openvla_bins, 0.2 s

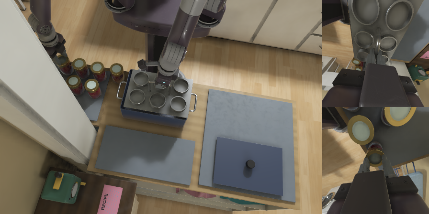R -444 -217 1120, -4 38 92, -43 83 -36, 39. L -5 -91 988, -21 36 91, -17 90 -39, 9. Base. Camera 1080, 4 -39 -92

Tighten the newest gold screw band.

128 128 127 128 128 128 105 129 128 129 128 128 128 0 128 128 128
